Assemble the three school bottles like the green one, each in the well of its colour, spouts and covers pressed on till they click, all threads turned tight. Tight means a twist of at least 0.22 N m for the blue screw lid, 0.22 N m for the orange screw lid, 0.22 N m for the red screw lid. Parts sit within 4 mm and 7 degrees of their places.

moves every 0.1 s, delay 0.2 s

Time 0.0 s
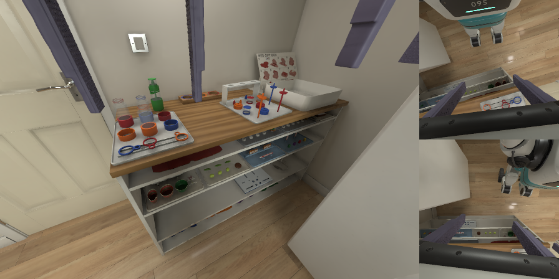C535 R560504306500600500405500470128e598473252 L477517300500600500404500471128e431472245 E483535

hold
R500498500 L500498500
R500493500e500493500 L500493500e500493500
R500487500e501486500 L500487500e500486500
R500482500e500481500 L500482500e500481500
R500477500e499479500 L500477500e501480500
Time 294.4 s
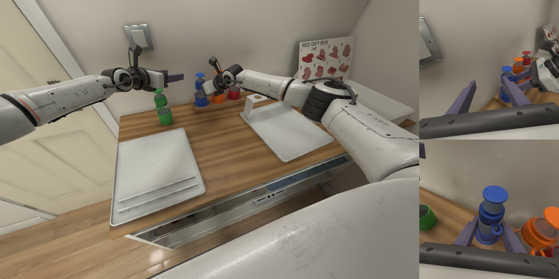C549 R487597420451562561578500563056e569546322 L461565405539532586591500458072e411532276 E480549

hold
R500501500500500500510
R500501500500500500509
hold
hold
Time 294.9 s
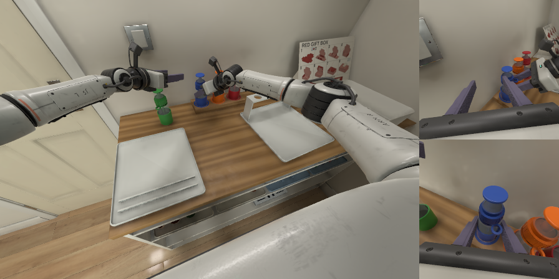C549 R487597420451562561578500563056e569546323 L461565405539532586591500458072e411532276 E480549

hold
hold
R503496496
R508489490
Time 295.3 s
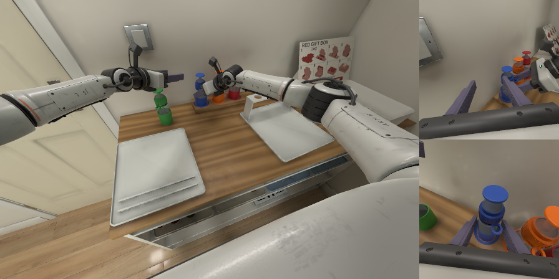C549 R487597420451562561578500563065e569546323 L461565405539532586591500458072e411532276 E480549

R515481482
R520474474
R521471468
R520469465
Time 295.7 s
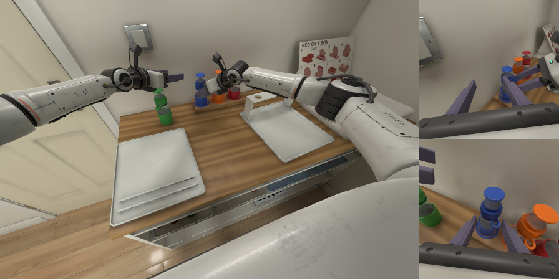C549 R493589413451562561578500563065e581542320 L461565405540532586591500458072e411532276 E480549

R518470464e535485485
R517471465e529485486
R514476469e523489487
R511482477
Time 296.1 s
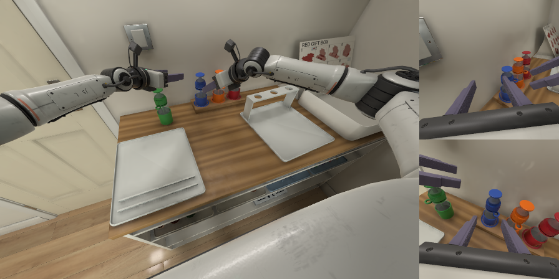C549 R502575397451562561578500563065e597535314 L461564405540532586591500458072e411531276 E480549

R506489486
R502496495
R500499499
hold
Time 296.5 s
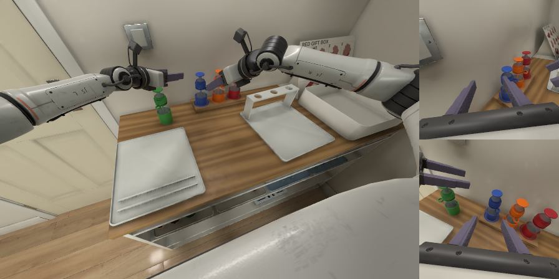C549 R505569390451562561578500563065e602534310 L461564405540532586591500458072e411531276 E480549

R500500500
L500497495
L500493485
L500490474
L498489467e499437485
